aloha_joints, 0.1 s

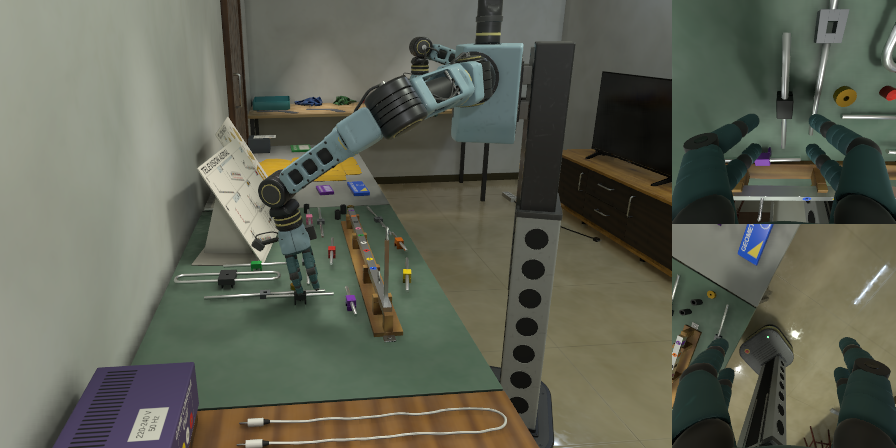R joints 125 110 -107 133 -87 109 -31, 292 -408 311, 0 0 -100, -57 -82 0, 112, tips 19 -66 131, 19 66 131, -19 66 131, -19 -66 131. L joints 82 72 -118 81 -79 67 -62, 380 457 57, -22 -10 -97, 40 -92 0, 51, tips 19 33 131, 19 -33 131, -19 -33 131, -19 33 131. Torso joints 746. Base. Camera -39 1504 579, 30 -90 -33, -95 -31 -1
[1.427, 1.254, -2.051, 1.414, -1.375, 1.162, -1.078, 0.45, 0.019, 0.033, 0.131, 0.019, -0.033, 0.131, -0.019, -0.033, 0.131, -0.019, 0.033, 0.131, 2.174, 1.925, -1.861, 2.319, -1.526, 1.907, -0.537, 1.00, 0.019, -0.066, 0.131, 0.019, 0.066, 0.131, -0.019, 0.066, 0.131, -0.019, -0.066, 0.131, 0.746, 0.000, 0.000, 0.000]

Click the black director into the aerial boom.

[1.405, 1.222, -2.072, 1.379, -1.356, 1.126, -1.099, 0.24, 0.019, 0.021, 0.131, 0.019, -0.022, 0.131, -0.019, -0.021, 0.131, -0.019, 0.021, 0.131, 2.174, 1.925, -1.862, 2.319, -1.528, 1.905, -0.537, 1.00, 0.019, -0.066, 0.131, 0.019, 0.066, 0.131, -0.019, 0.066, 0.131, -0.019, -0.066, 0.131, 0.747, 0.000, 0.000, 0.000]
